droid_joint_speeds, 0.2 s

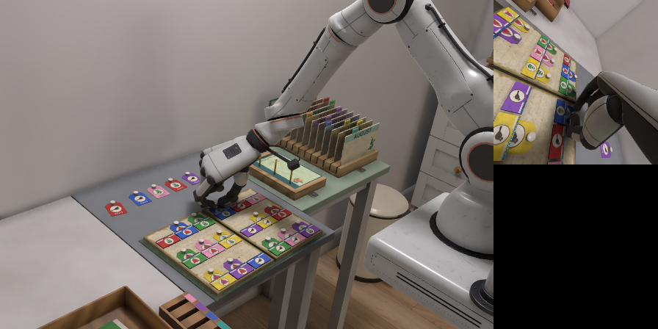R joints -2 45 107 -81 -40 35, 645 149 20, 23 0 -97, 28 96 7, 0, tips 24 52 155, 26 82 157, 9 64 89, -14 61 79, -31 59 72. Torso joints 583. Base. Camera -253 1001 825, 60 -64 -48, -69 -72 9

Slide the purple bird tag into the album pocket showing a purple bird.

[0.03, -0.02, -0.15, -0.27, -0.02, 0.34, 0.98, -0.002, -0.006, 0.000, -0.005, 0.012, -0.001, 0.000, -0.008, 0.037, 0.001, -0.014, 0.023, 0.000, -0.010, 0.023, 0.000, 0.000, 0.000, 0.00]
